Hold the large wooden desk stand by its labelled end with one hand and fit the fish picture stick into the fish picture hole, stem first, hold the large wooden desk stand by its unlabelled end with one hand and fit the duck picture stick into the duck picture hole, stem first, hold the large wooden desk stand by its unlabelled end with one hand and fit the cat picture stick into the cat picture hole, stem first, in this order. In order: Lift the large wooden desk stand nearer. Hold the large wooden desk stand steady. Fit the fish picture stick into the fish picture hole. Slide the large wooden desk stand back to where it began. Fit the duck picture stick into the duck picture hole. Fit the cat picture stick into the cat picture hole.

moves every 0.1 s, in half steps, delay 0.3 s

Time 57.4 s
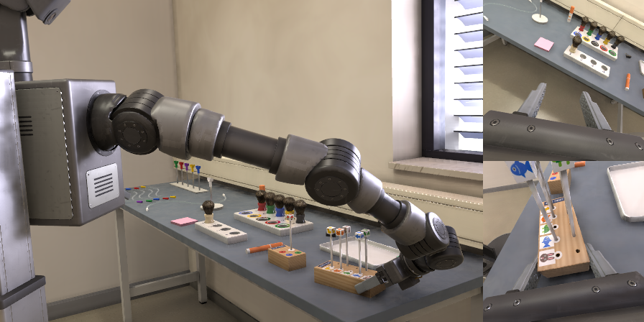C508 R568611535442556559571500570070e541534484 L401571641559557557573492432059e301558602

hold
R498500500500500500514
hold
hold
hold
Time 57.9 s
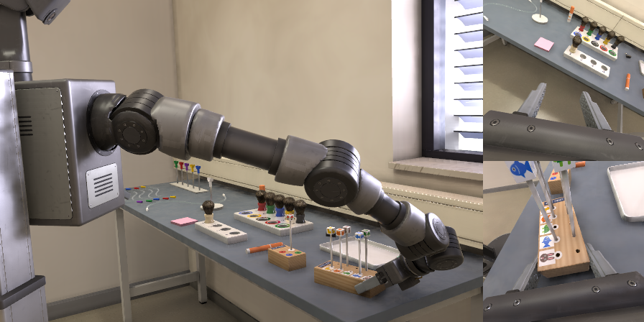C508 R568611535442556559571500570070e540534484 L401571641559557557573492432059e301558602

R500496500500500500510
R502490500
R505478497
R506464492
R507454488
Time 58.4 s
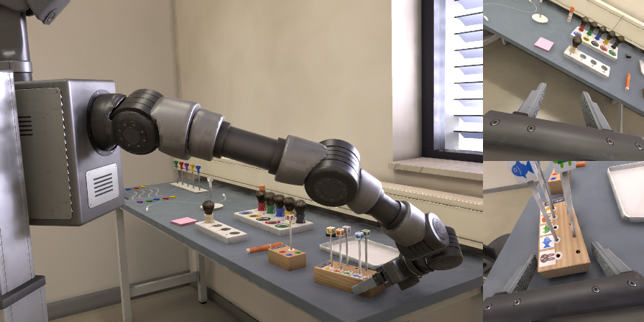C508 R568611535442556559571500570094e540534484 L401571641559557557573492432059e301558602

R507450486
R502448485
R493448481
R479450474
R469450469
